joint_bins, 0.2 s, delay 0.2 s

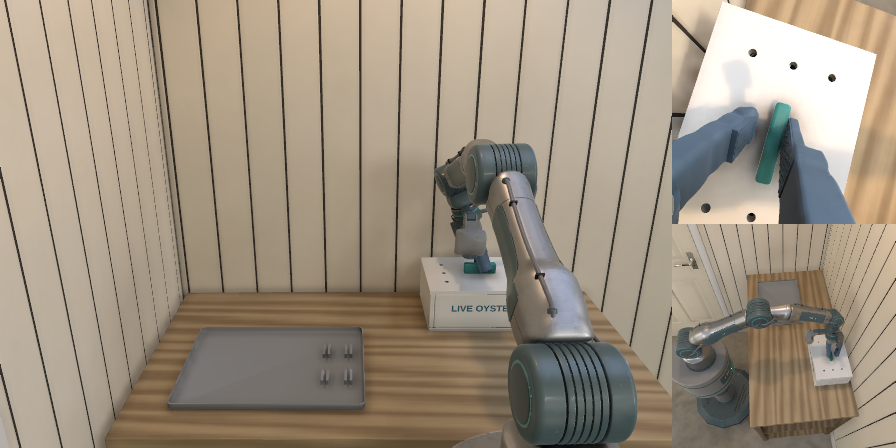R joints -22 57 55 -23 70 -79, 735 195 138, 13 -34 -93, -94 -34 0, 28. Torso joints 216. Base. Camera -646 42 755, 87 35 -35, 37 -93 -2

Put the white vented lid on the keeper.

128 114 137 129 133 126 117 128 128 128 128
